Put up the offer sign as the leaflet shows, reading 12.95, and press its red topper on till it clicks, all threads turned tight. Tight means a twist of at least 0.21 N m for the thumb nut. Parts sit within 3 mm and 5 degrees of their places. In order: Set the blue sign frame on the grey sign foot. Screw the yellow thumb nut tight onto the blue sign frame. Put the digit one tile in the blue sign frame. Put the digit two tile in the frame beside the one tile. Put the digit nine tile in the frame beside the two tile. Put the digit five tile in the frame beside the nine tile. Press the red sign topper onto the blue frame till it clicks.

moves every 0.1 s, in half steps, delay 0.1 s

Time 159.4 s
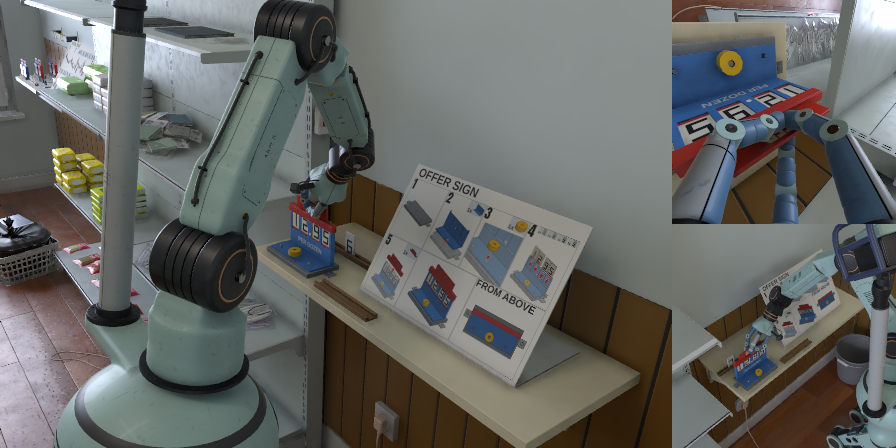C523 R490635600462574556505442581001t500494645i506503646m490508647e486529508

Rt500496500i504503500m497502500
Rt500491500i509506500m494503500
R500500500t500490500i509506500m493503499
Rt500492501m493502500
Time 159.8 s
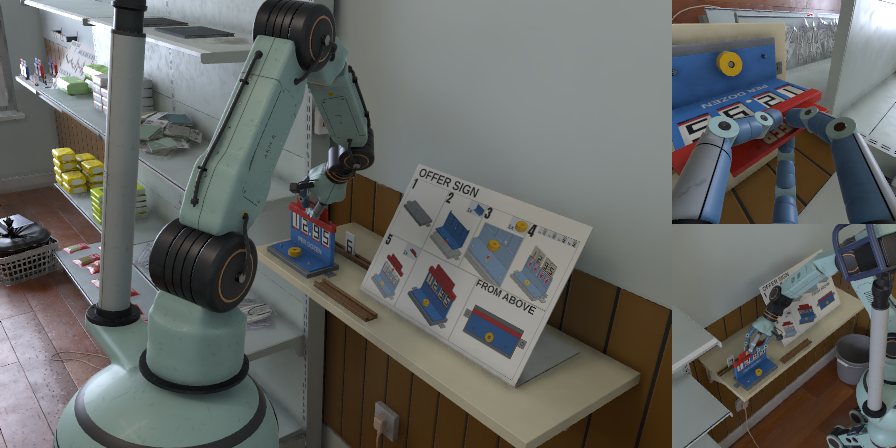C523 R490635600462574556505442581016t500486646i513507646m485511647e486529508

Rt500495501m498499500
Rt500498501m501498500
hold
hold
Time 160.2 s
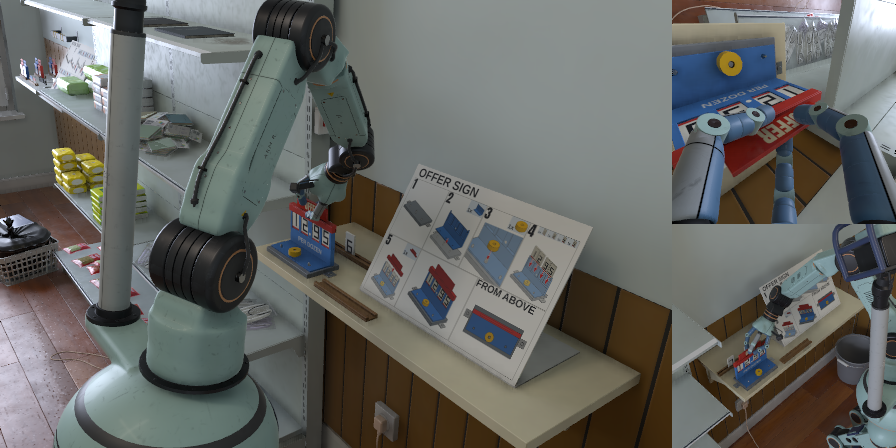C523 R490635600462574556505441581022t500481647i517510646m483510646e486529508

hold
R499492496t500491500i508504500m492504500
R500472488
R495452470
R481438448
